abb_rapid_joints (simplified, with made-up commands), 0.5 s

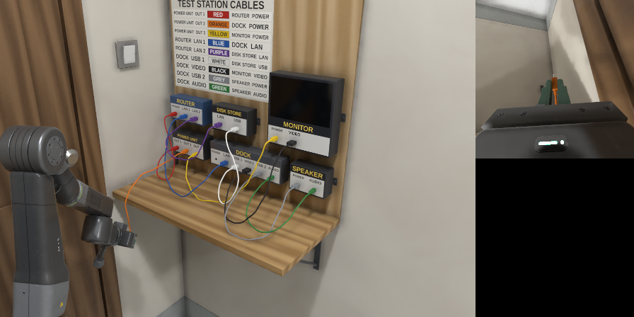R joints -31 21 109 89 -4 98, 479 236 660, 69 34 -64, -39 92 6, 11. Torso joints 125. Base. Camera -201 -777 1426, 72 58 -37, 63 -78 0
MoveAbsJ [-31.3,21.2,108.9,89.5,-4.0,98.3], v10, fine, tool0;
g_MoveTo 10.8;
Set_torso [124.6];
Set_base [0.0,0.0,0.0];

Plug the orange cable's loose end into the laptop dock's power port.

MoveAbsJ [-31.8,17.0,108.8,59.5,5.3,123.2], v300, fine, tool0;
g_MoveTo 0.0;
Set_base [0.1,0.0,0.0];
